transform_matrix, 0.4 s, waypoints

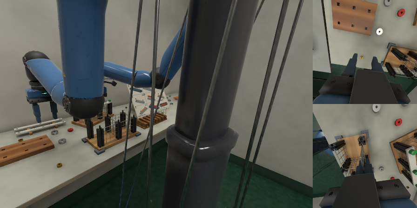R 444 114 171, 0 0 -100, 97 25 0, 6. L 390 331 182, 0 0 -100, 26 -97 0, 45. Base. Camera -306 280 439, 77 -56 -30, -57 -82 7
right matrix: -0.255 0.967 0.003 0.444 0.967 0.255 0.000 0.114 -0.001 0.003 -1.000 0.171; gripper: 0.006
left matrix: 0.966 0.258 -0.004 0.390 0.258 -0.966 0.003 0.331 -0.003 -0.004 -1.000 0.182; gripper: 0.045
base: 0.000 0.000 0.000

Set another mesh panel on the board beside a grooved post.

right matrix: -0.242 0.970 0.005 0.444 0.970 0.242 0.007 0.114 0.005 0.006 -1.000 0.128; gripper: 0.000
left matrix: 0.967 0.253 0.007 0.390 0.253 -0.967 0.006 0.331 0.008 -0.004 -1.000 0.182
